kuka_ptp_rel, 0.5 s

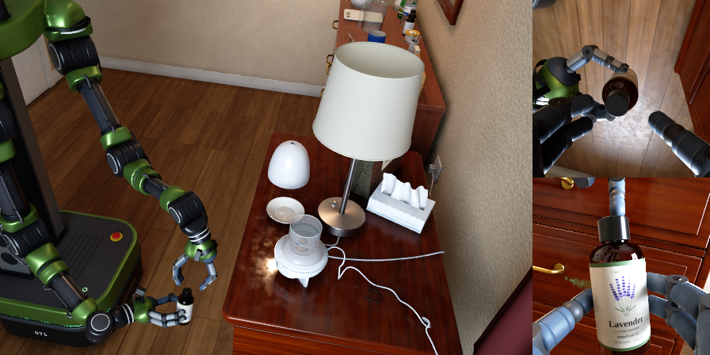R joints 29 -3 73 88 -76 -35, 574 -276 471, 98 17 9, 14 -95 28, 40, tips 0 -30 145, 12 27 145, -12 28 146. L joints -39 42 60 -6 -69 -134, 596 -244 562, -18 -32 -93, 98 -3 -18, 50, tips 0 34 145, 12 -33 146, -12 -33 147. Torso joints 259. Camera 865 -999 1596, -8 78 -62, 98 16 7

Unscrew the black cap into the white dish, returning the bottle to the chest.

R: GRIP(25.1)
R: SET_index({index_x 0.0, index_y 0.2, index_z 1.0})
R: SET_middle({middle_x 0.0, middle_y 1.2, middle_z 0.8})
L: PTP_REL {A1 0.09, A2 0.45, A3 -0.80, A4 0.33, A5 -0.02, A6 -0.48}
L: GRIP(49.8)
